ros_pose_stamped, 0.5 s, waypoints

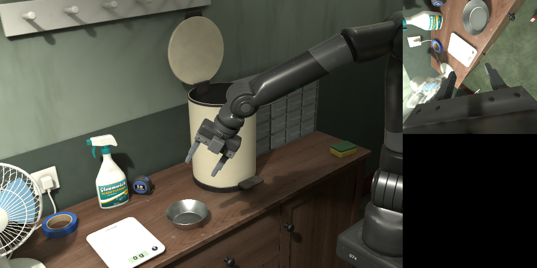R 470 -330 294, 31 -40 -86, -60 62 -50, 68. Camera 1051 482 842, -53 -74 -42, -80 60 -5
pose: {position: {x: 0.4698, y: -0.3302, z: 0.2935}, orientation: {x: -0.355, y: 0.898, z: -0.252, w: 0.071}}
gripper: {position: 0.0684}

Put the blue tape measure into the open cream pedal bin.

pose: {position: {x: 0.4923, y: -0.4519, z: 0.2132}, orientation: {x: -0.050, y: 0.951, z: -0.261, w: 0.158}}
